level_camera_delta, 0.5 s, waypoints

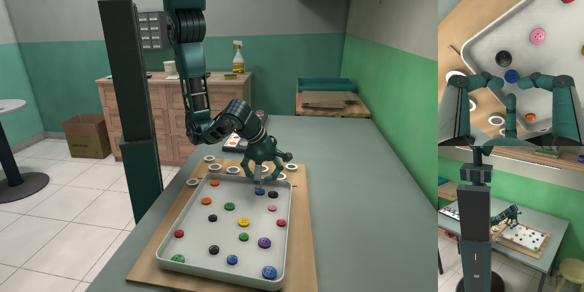R 107 462 741, 0 100 0, -97 0 -25, 27, tips 0 -22 135, 18 11 134, -19 11 134. Base. Camera 509, -2 41 91, 100 4 0

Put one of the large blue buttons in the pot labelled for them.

R500516499500496500507t500496502i503502502m497502502 B500500500
